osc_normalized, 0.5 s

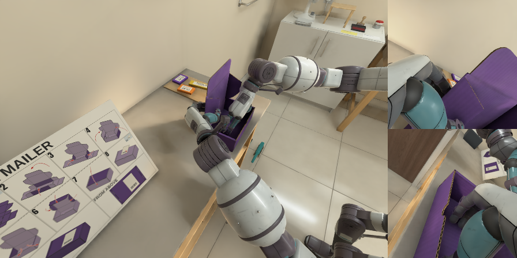R 758 16 824, 15 0 -99, 9 100 1, 68, tips 21 14 153, 30 102 154, 6 102 154. L 839 100 936, 8 -95 -31, -100 -8 0, 37, tips 21 -27 152, 27 -84 154, 5 -83 154. Base. Camera 581 588 1416, 38 -56 -74, -82 -58 2

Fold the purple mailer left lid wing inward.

[0.000, 0.000, 0.000, 0.000, 0.000, 0.000, -0.25, 0.000, 0.000, 0.000, 0.000, 0.000, 0.000, 0.000, 0.000, 0.000, -0.039, 0.062, -0.001, 0.000, 0.000, 0.000, 0.12, 0.005, 0.020, 0.000, 0.000, 0.000, 0.000, 0.000, -0.006, 0.002, 0.000, 0.000, 0.000]
